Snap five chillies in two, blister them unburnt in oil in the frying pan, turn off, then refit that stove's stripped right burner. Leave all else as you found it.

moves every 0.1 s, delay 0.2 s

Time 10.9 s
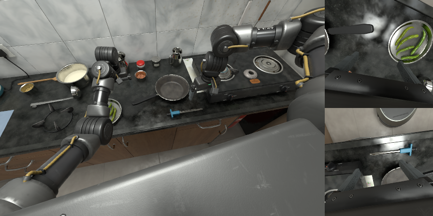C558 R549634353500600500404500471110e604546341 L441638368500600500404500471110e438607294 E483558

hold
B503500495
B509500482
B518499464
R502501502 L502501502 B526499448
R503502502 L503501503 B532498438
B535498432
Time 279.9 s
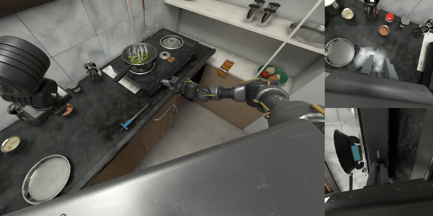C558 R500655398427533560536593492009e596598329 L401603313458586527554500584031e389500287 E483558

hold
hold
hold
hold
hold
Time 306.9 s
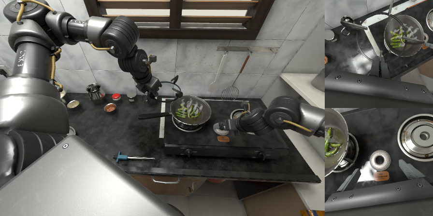C546 R581637347498586550600500503110e622561269 L491597365528591531575500434003e413523354 E532547

R500522512500500500494
R500517510
R500510506
R500503502
hold
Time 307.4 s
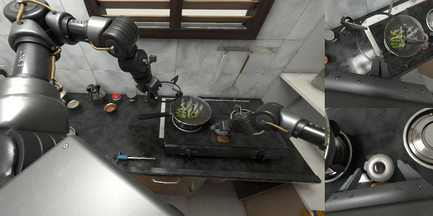C546 R581648353498587550600500503102e617567272 L491597365528591531575500434003e413523354 E532547

R500499499500500500494
R500500499
R500500499500500500494
hold
R500499500500500500494
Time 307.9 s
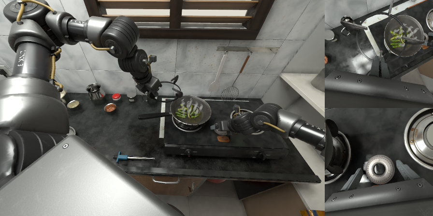C546 R581649354499587550600500503090e617568272 L491597365528591531575500434003e413523354 E532547

hold
R500499500500500500494
hold
hold
hold
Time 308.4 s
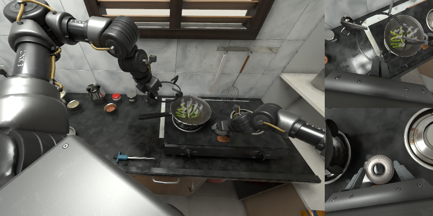C546 R581649354498587550600500503081e617567272 L491597365528591531575500434003e413523354 E532547

R501488500501500500494
R502477500
R509472503
R518478505
R532487510
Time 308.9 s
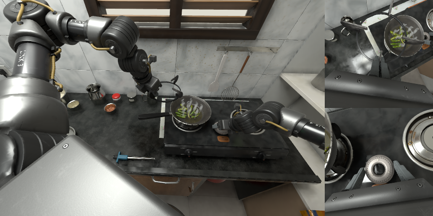C546 R581643354498586551600500503081e618563271 L491597365528591531575500434003e413523354 E532547

R542494513
R547499514
R548499515
R548499515
R547498515
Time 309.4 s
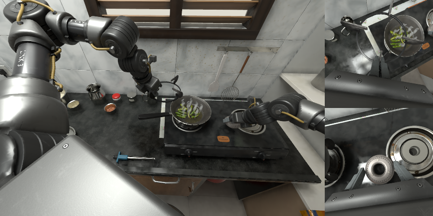C546 R600639360498587550600500503081e621561269 L491597365528591531575500434003e413523354 E532547

R545498514
R542499514
R531505509
R516510505
R505508501
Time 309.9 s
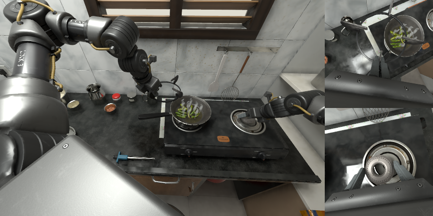C546 R623639367498586550600500503081e617562273 L491597365528591531575500434003e413523354 E532547

hold
hold
hold
hold
R501505501
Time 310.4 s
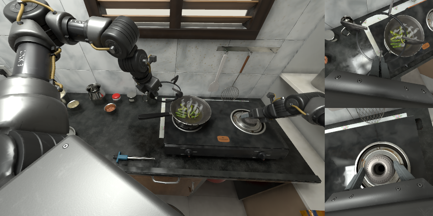C546 R625641368498586550600500503081e615563274 L491597365528591531575500434003e413523354 E532547

R502511502
R502513501
R501510501500500500519
hold
R500502499
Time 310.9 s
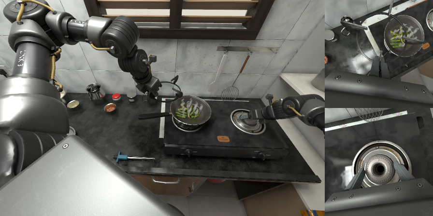C546 R626646368498586550600500503081e612567276 L491597365528591531575500434003e413523354 E532547

hold
R500500499
hold
hold
R500485497
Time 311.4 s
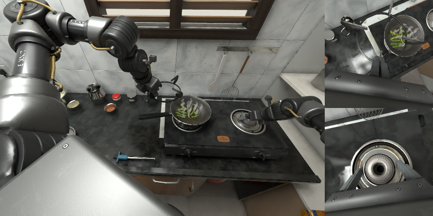C546 R626647368498586550600500503100e612567276 L491597365528591531575500434003e413523354 E532547

R500471493
R498463482500502500500
R495466470500504500500
R494469460500506500500
R493472454499507500500e535478460
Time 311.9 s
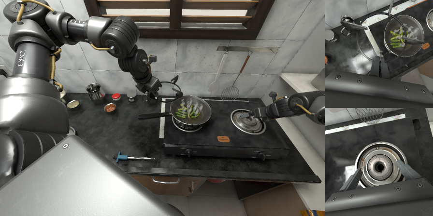C546 R625636364500587550600500501100e624558267 L491597365528591531575500434003e413523353 E532547

R492475452499507501500e530480463
R492475453499507501500
R491476453499508501500
R491476452499508500494
R491479451499508500500
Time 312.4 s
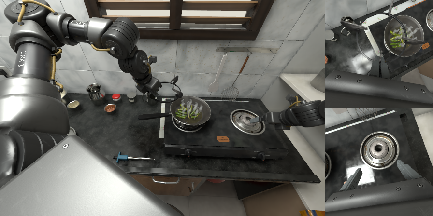C546 R622623341506587550599500489100e638549248 L491598365528591531575500434003e413524354 E532547

R492481451499507501500
R492485450499507501500
R491488448500507500494e509486473
R491491448500507500500e507483474
R490491447499507500494e505478476
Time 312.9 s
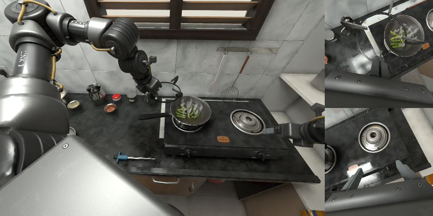C546 R617613317512587549597500476089e645543233 L491598365528591531575500434003e413524354 E532546

R491491448499507501500e502472477
R491492451499507500494e500466480
R493494460499506500500e498472486
R495496471499504500494e497479491
R498498484e498488494
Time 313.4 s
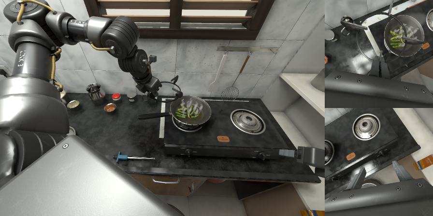C546 R613607291518586548594500465076e646529222 L491597365528591531575500434003e413523354 E532547

R499500494499501501494
R500501499
R500500500500500500494
R500500500
R500500500500500500494
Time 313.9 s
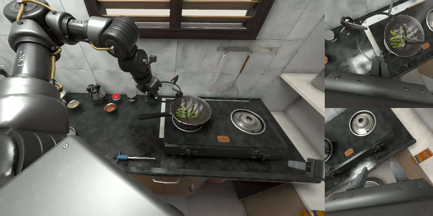C546 R612607286519587546593500462059e645526221 L491597365528591531575500434003e413523354 E532547

hold
R500500500500500500494
B500500494
R500500499500500500494 B500500480
L501499499 B500500461
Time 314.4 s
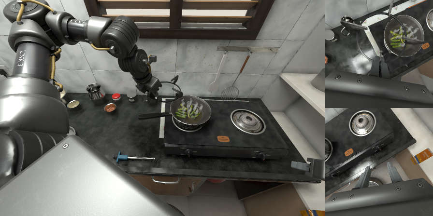C546 R612607286519586547593500462046e645526220 L491597365528591531575500434003e414523354 E532547

R502500498 B500500446
R503500497 B500500438
L503499499 B500500440
B500500450
L498499500 B500500467
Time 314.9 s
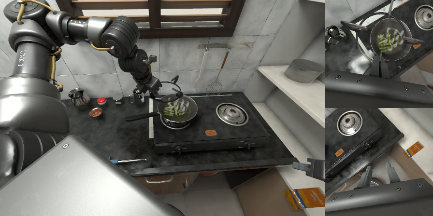C546 R612607285519587546593500462040e645526217 L491597365528591531575500434003e416523355 E532547

R497499502
L496499501
hold
hold
L501499499
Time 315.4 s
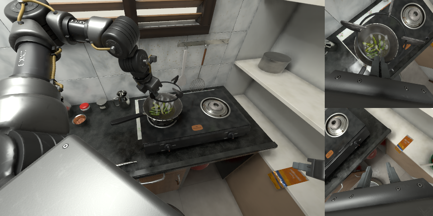C546 R612607286519586547593500462040e646526220 L491597365528591531575500434003e413523354 E532547

R501500499
hold
hold
L501500500
L514502502500499500500e517490503
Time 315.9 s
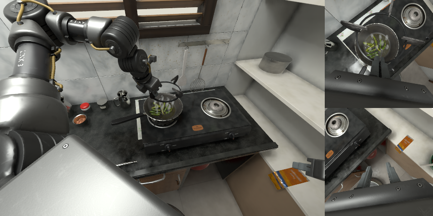C546 R612607286519586547593500462040e645526221 L491597365528591532575500434003e413523354 E532547

L529503504501498500500e534486506
L543505507501497500500e548488509
L551507508501496499500e555496510
L553507509500495499500e557498508
L552507509501496499500e557501505
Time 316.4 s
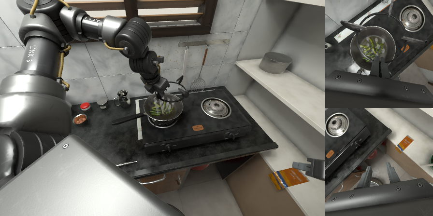C546 R612606286519586547593500462040e645526221 L503599368526591532577500436003e431519357 E532547

L551507509501496499500e554503502
L552507508501496499500e555505499
L553507508501496499500e553507497
L553507509501496499500e553508494
L552507509501496499500e552509491
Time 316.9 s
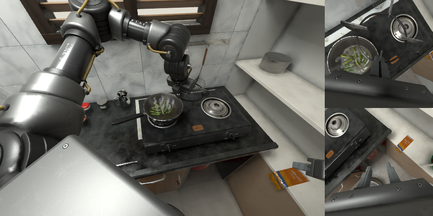C546 R612606286519586547593500462040e646526221 L530603372524591534582500442003e460521358 E532547

L551507509501496499500e552510488
L551507509501496499500e551516487
L551509509501496499500
L546515507501496499500
L540522507501497499500
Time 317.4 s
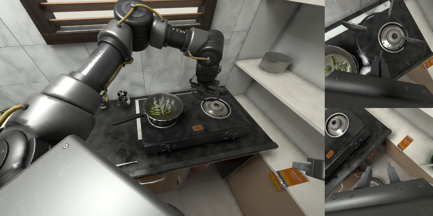C546 R612607286519586547593500462040e645526221 L556608377521591536586500449003e486528352 E532547

L533532506
L526539505
L520543504
L516543504
L509536503
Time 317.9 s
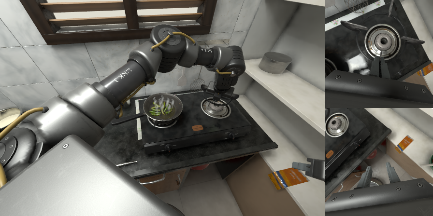C546 R612607286519586547593500462040e645526221 L574623379520591537587500451003e504543343 E532547

L503527501
L499514501
hold
hold
hold
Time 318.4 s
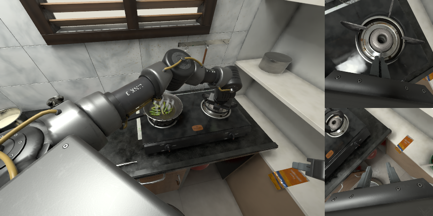C546 R612607286519587547593500462040e645526221 L578637380521591537587500451003e508552341 E532547

hold
L500507500
L501514500
L501517500
L501513501
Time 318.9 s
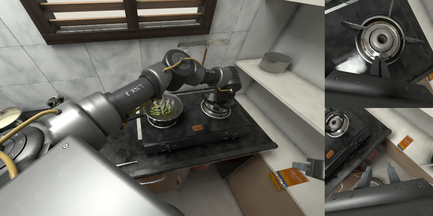C546 R612607286519586547593500462040e645526221 L578639380521591537587500451003e508554340 E532547

L500512500
L499510500500499500523
L499506500
hold
hold
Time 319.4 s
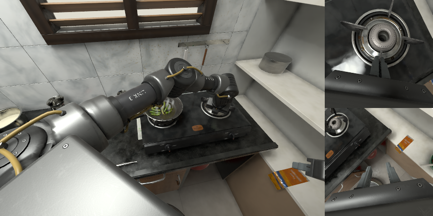C546 R612607286519586547593500462040e645526221 L578646380520591537588500452003e510559339 E532547

hold
hold
hold
hold
L497486495
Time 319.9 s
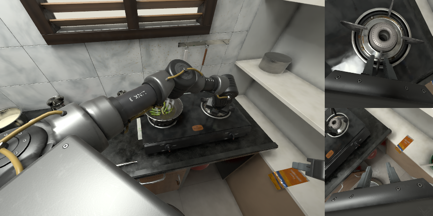C546 R612607286519586547593500462040e645526221 L578646380520591537588500452026e510559339 E532547

L494473491500500500503
L488461488
L482459487500500500512
L472460489e470462519
L465465491500500500510
